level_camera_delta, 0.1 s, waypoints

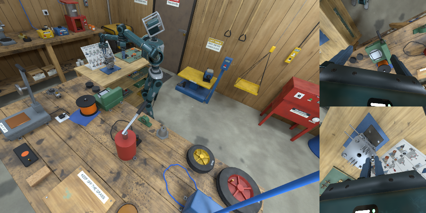R -629 791 1727, 0 100 0, -91 0 -42, 12. L -266 536 1186, 0 100 0, 26 0 -97, 110. Base. Camera 1887, 8 69 72, 99 -12 0

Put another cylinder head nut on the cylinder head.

R500500500500500500488 L500499500500500500500 B500500500
